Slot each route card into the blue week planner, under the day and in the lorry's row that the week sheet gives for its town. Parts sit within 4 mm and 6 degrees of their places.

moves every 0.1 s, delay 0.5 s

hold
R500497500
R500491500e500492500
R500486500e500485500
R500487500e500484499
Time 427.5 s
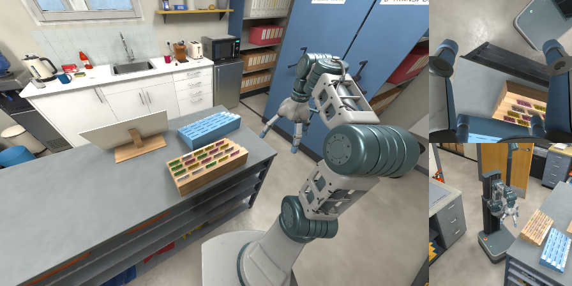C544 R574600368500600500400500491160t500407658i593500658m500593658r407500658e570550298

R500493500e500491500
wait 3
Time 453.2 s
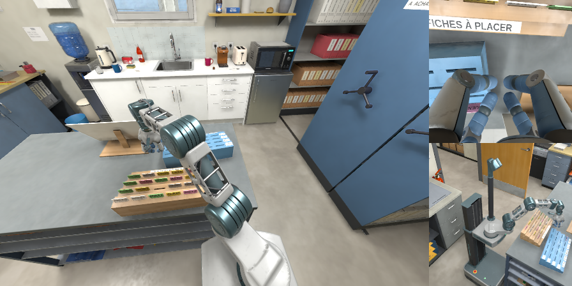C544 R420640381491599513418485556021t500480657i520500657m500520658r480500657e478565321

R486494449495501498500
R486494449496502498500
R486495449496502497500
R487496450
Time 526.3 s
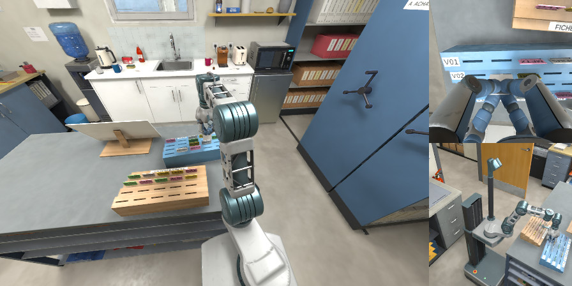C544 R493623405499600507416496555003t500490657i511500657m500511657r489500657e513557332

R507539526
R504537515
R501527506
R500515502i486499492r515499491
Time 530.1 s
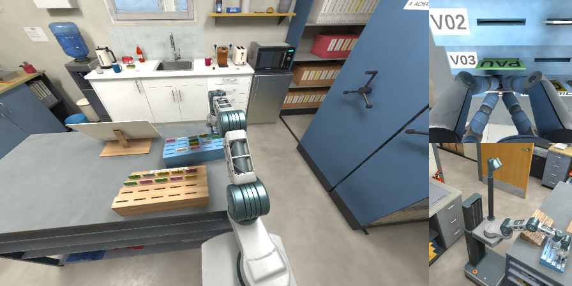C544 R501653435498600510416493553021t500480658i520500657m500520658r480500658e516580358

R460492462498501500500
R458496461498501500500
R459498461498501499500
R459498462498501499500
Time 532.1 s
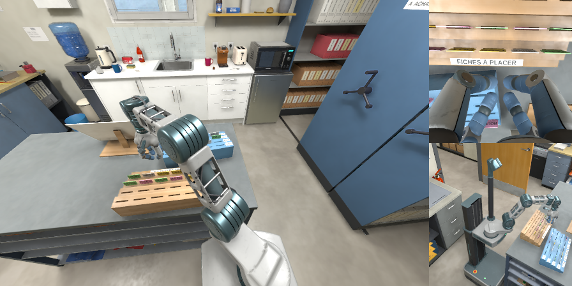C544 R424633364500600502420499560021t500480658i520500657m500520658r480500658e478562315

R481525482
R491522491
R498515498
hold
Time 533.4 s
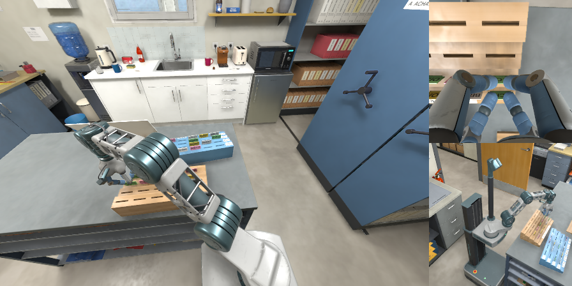C544 R400645342500600501421500561021t500480658i520500657m500520658r480500658e463568308

R501508500t500505500i495500500m500495500r505500500
R500504500t500506500i495500500m500495500r505500500
Rt500505500i495500500m500495500r505500500
R500501500t500506500i495500500m500495500r505500500
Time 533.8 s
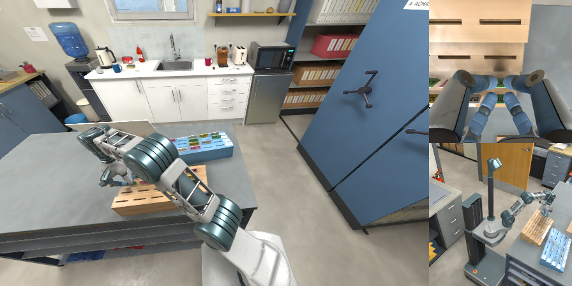C544 R400650342500600500421500561019t500481658i519500657m500519658r481500658e462569309

R500499500t500502499i499500499m500498499r502500499
R500493500t500505497i493500496m500493496r507500496
R500485500t500509494i487500492m500487492r513500492
R501472500t500511494i484500491m500484491r516500491
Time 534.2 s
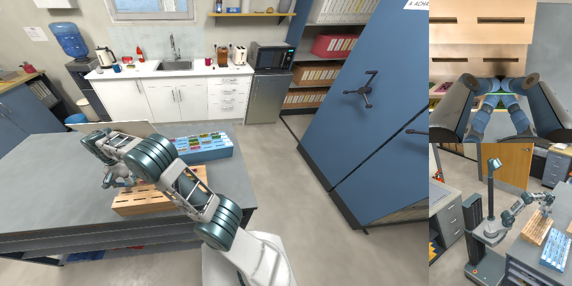C544 R400652342500600500421500561007t500488658i513500658m500513658r486500658e462569309

R502464502i485500492
R506466509i486500492m500486492r514500492
R513473519500499500500
R522480532500498500500
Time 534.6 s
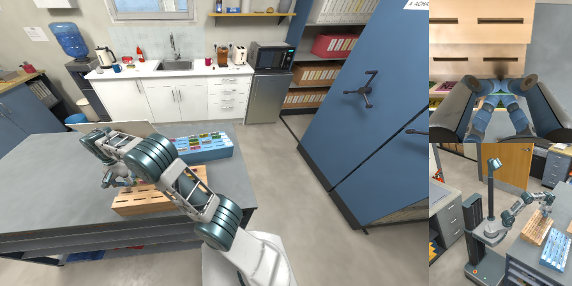C544 R400649342500600501421500561004t500489658i512500657m500512657r488500657e463569309

R529485541501498501500
R532490546501498501500
R533493547501497501500
R532494548502497501500
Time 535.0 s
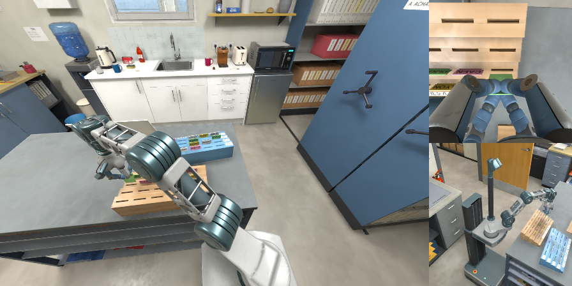C544 R403636346500600501420499561003t500489657i511500657m500511657r489500657e466567310

R532494548502497501500
R533495547502497501500
R533498547
R530503544501498500500
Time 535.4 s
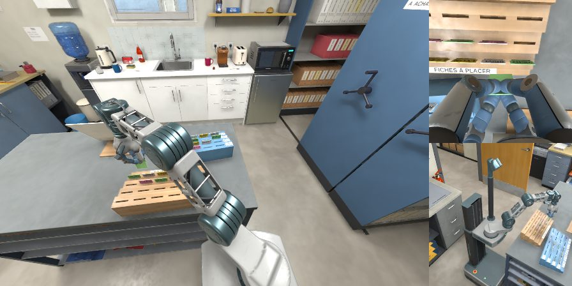C544 R415631364498600502418497558003t500489657i511500657m500511657r489500657e473566318

R526509538501498500500
R517514524
R508514512
R502509503
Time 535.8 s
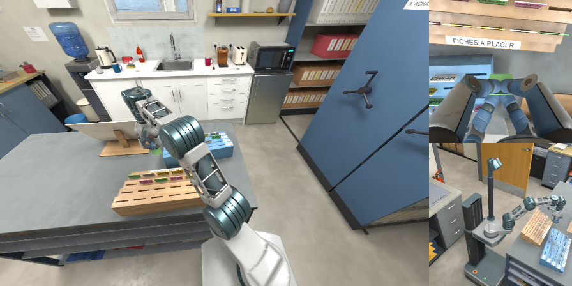C544 R429629384497600504416495554003t500489657i511500657m500511657r489500657e480568328

hold
hold
hold
hold
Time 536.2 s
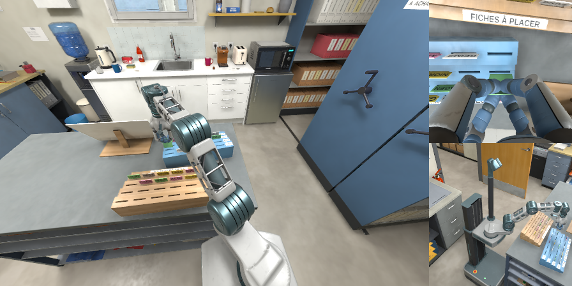C544 R436634395497600505415495553003t500489657i511500657m500511657r489500657e483571335

R499504500500501500500
R500508501
R500510501500501500500
R500509501
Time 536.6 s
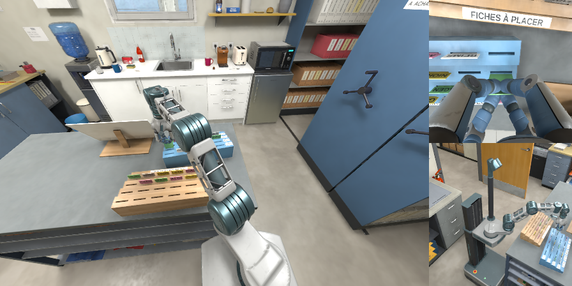C544 R437635395497600505415494553003t500489657i511500657m500511657r489500657e483571335

R500509501e497501499
R499511501e496501499
R498514501
R499516502
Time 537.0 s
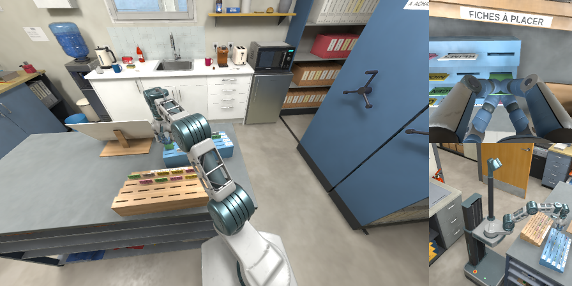C544 R437637396497600505416495554003t500489657i511500657m500511657r489500657e483571335

R500516501
R500513500
R500510500
R500507500
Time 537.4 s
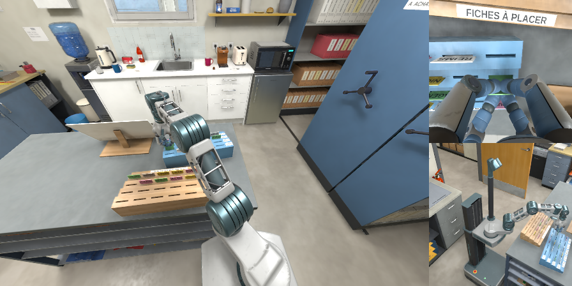C544 R436642396497600505416495554003t500489657i511500657m500511657r489500657e482572336

hold
hold
Rt500507496i490499494m500490494r511499494
R500499501t500503498i496500498m500496498r504500498
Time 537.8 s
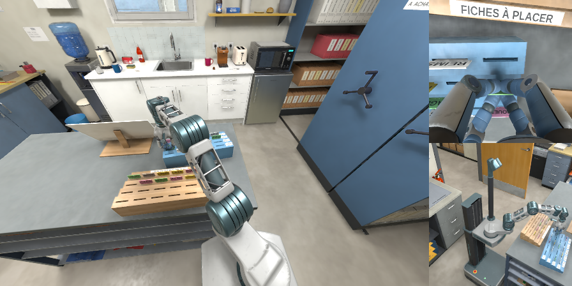C544 R436648396497600505416495554003t500489657i511500657m500511657r489500657e481573336

Rt500499500i501500500m500501500r499500500
R500498500t500497500i503500500m500503500r497500500
R500493500t500495500i505500500m500505500r495500500
R500488499t500491500i508500500m500508500r492500500
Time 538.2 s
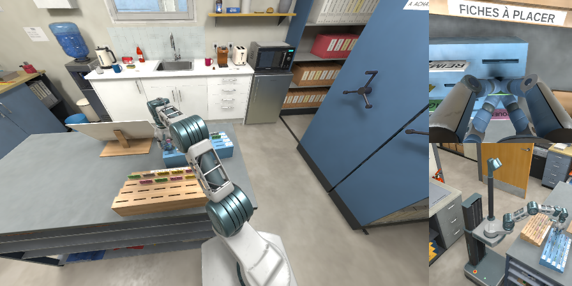C544 R436649396497600505416495554003t500489657i511500657m500511657r489500657e481573336

R499483495i507500500m500507500r493500500
R496480488500501500500t500496500i504500500m500504500r497500500
R491483475499501500500m500501500
R487490462499502499500t500501500
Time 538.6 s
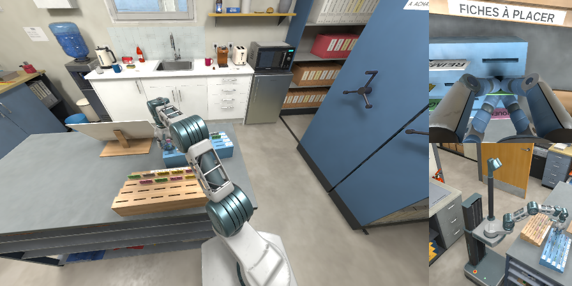C544 R436647396497600505416494554009t500486657i514500657m500514657r485500657e481573336

R484496454498502499500
R483499452498503499500
R484501452498503499500
R483502452498502499500
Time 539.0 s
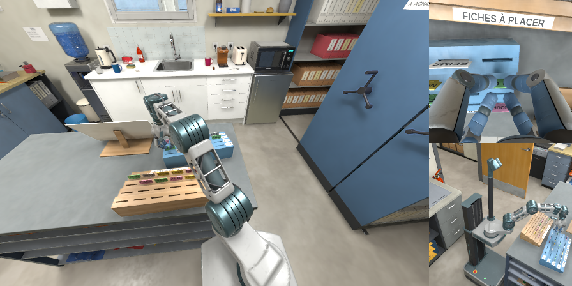C544 R434640391496600505417494555022t500479657i520500657m500520657r480500657e481569332

R483503451498502498500
R484505452498502498500
R485507456498502499500
R487508462
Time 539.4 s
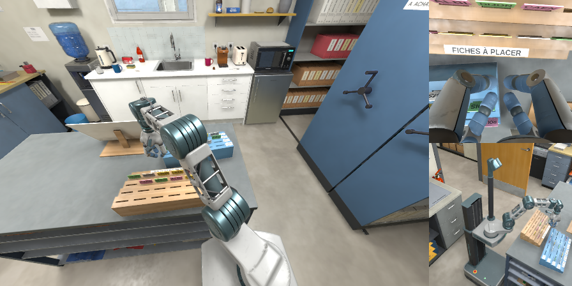C544 R427640372498600503419497558021t500480657i520500657m500520657r480500657e480563320

R491509474
R496508486
R499505495
hold
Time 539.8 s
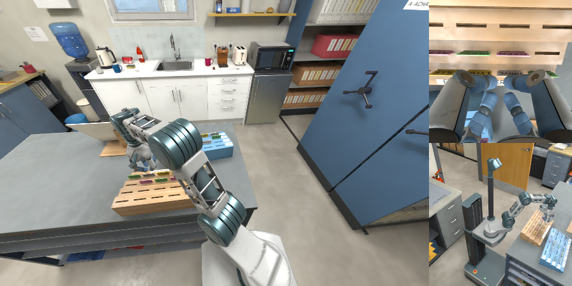C544 R421642352500600501421500561021t500480657i520500657m500520657r480500657e478560310

hold
R500500501500501500500
hold
hold
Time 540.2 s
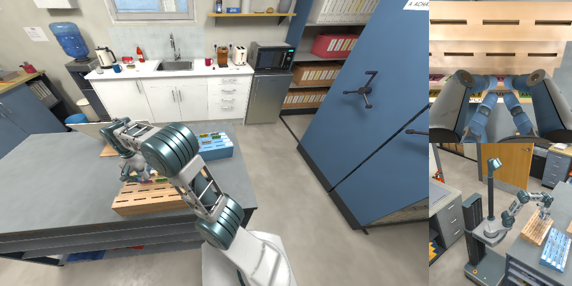C544 R418645344500600500421500561021t500480657i520500657m500520657r480500657e476559307

R500505500
R500510500
R500514500
R501515500t500505500i496500500m500495500r505500500
R501512500
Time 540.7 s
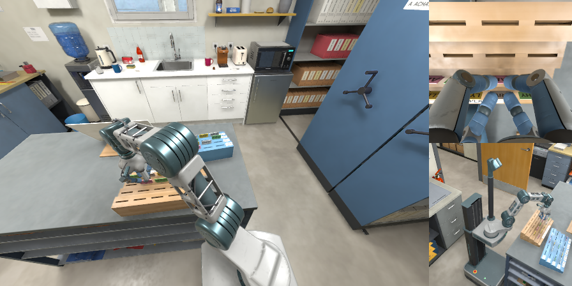C544 R418645344500600500421500561021t500480657i520500657m500520657r480500657e476559307

R500507501t500505500i496500500m500495500
R500504500t500505500i496500500m500495500r505500500
Rt500505500i496500500m500495500r505500500
Rt500505500i496500500m500495500r505500500
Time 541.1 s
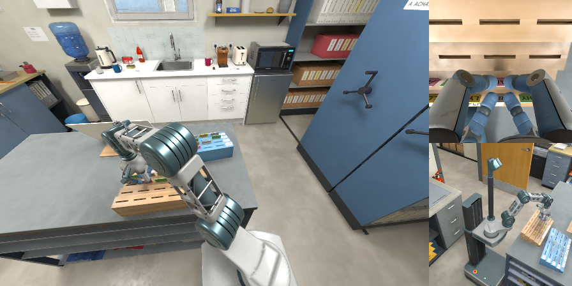C544 R418649344500600500421500561021t500480657i520500657m500520657r480500657e475560308

Rt500500499i496500501m500499500r499500500
R500494500t500499499i495500500r499500499
R500486500t500504498i498500499m500496498r504500498
R500473500t500508497i493500495m500490495r511500495
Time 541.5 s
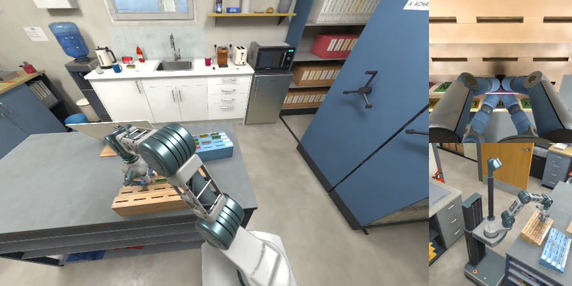C544 R418653344500600500421500561008t500487658i515500657m500514657r486500657e474560308

R502464501t500512495i488500492m500485492r516500492
R508464506t500512494i485500491m500483491r517500491
R516469513i486500492
R527476522500499500500m500485492r515500492e516494502
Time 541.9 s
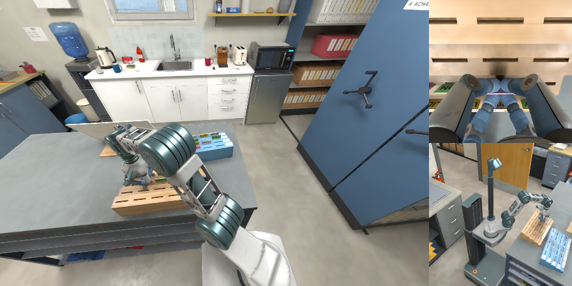C544 R418651344500600500421500561007t500487658i512500658m500513658r486500658e475560307

R536482528
R542487532500499499500
R544491534500498499500
R543493534
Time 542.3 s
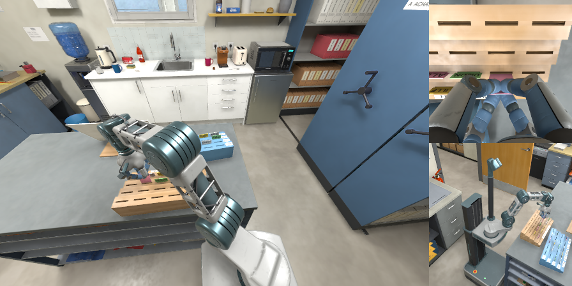C544 R420637346500600500421500561002t500490657i511500657m500511657r489500657e480557307

R543493533500498500500
R544493533
R544493534500499500500
R543493534500498499500
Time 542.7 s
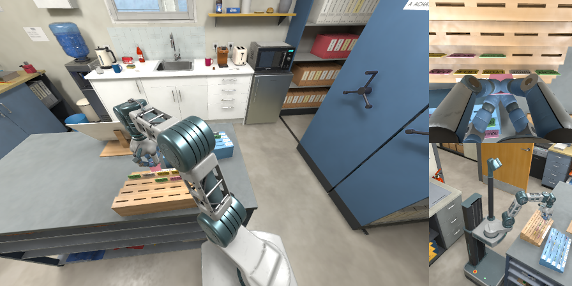C544 R435630358500600500420500560002t500490657i511500657m500511657r489500657e489555310

R543493534
R543493534500499500500
R544493534500499500500
R544493533500498500500
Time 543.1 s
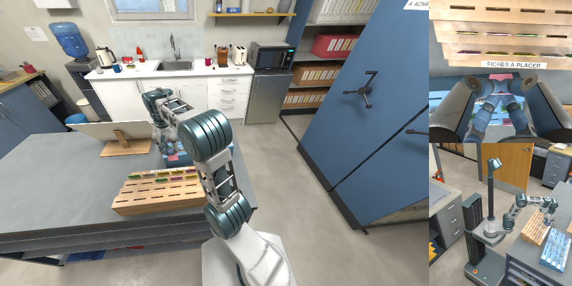C544 R453627372500600500419500558002t500490657i511500657m500511657r489500657e498554315

R543494533
R543494533500498500500
R543496534
R542503533501499500500
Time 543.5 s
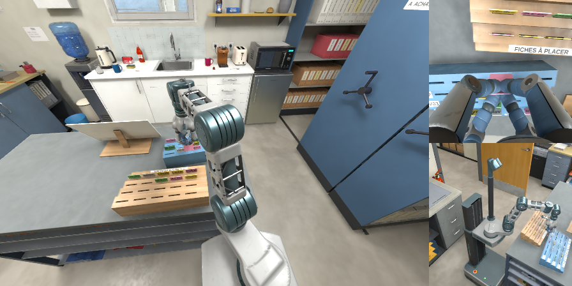C544 R472624386500600500417500556002t500490657i511500657m500511657r489500657e506555323

R539511530
R530522523
R520530515
R509528508
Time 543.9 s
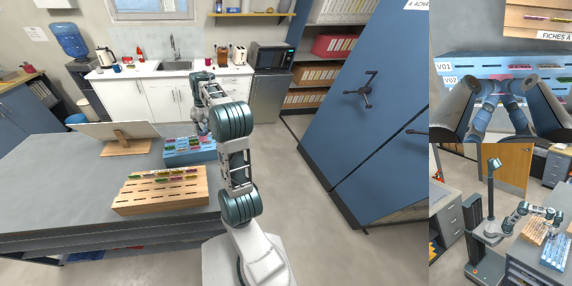C544 R490621400500600500416500554002t500490657i511500657m500511657r489500657e513558333

R503520503
R500510500
hold
hold
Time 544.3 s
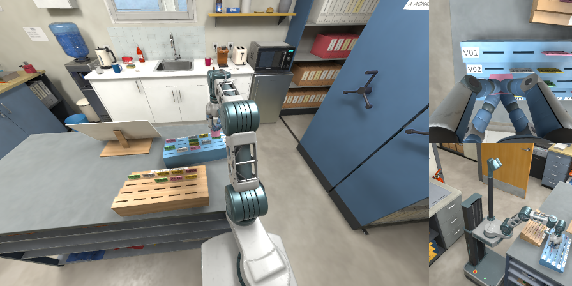C544 R504628411500600500415500553002t500490657i511500657m500511657r489500657e519562341

hold
hold
R500504499500501500500
R501507499500502500500t500510495m499485491
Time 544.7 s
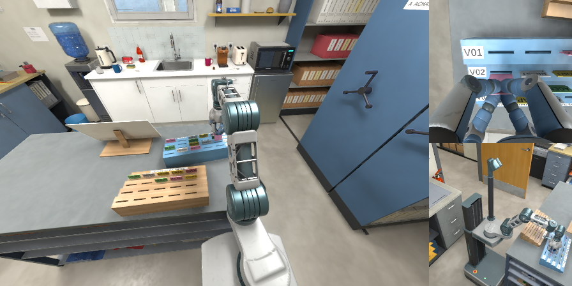C544 R506635413500600500415500553002t500490657i511500657m500511657r489500657e519562342

R501508500
R500507500
R500509500
R500512499i486499492m499485492r515499492
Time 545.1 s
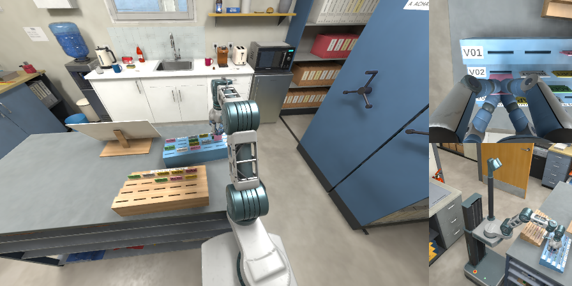C544 R506635412500600500416500554002t500490657i511500657m500511657r489500657e519562342

R500514499
R500516500
R500515500i486499491m499485491r515499492
R500514500i486499491m499485491r515499492
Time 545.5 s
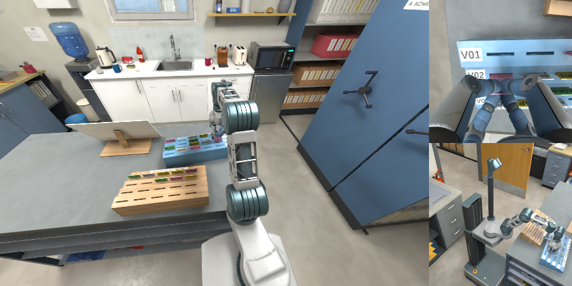C544 R506639412500600500416500555002t500490657i511500657m500511657r489500657e519562342

R500510500i486499492m499485492r515499492
R500507500i486499492m499485492r515499492
Ri486499492m499485492r515499492
Ri486499492m499485491r515499492
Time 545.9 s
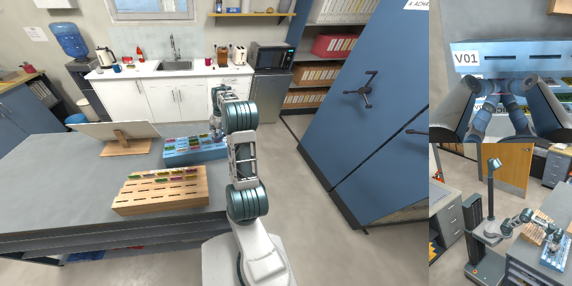C544 R506645412500600500416500555002t500490657i511500657m500511657r489500657e519563343

Ri486499492m499485491r515499492
Ri486499492m499485491r515499492
Ri486499492m499485492r515499492
Rt500505498i493500496m499492496r508500496
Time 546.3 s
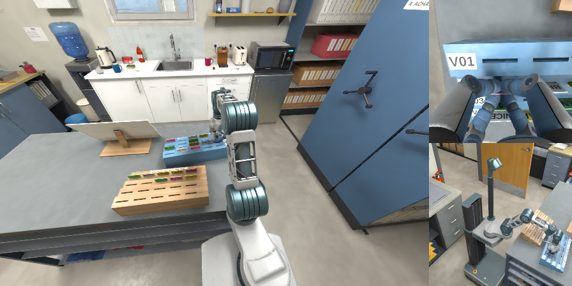C544 R506649412500600500416500555002t500490657i511500656m500511657r489500657e518564344

R501499500t500501500i499500500m500500499r500500499
Rt500498500i502500500m500502500r498500500
R500498500t500496500i504500500m500504500r496500500
R500495500t500491500i508500500m500508500r492500500
R500489500t500491499i510500500m500508500r492500500
R498481498t500494500i505500501m500505500r495500500
R493473493t500499500i501500501r499500500
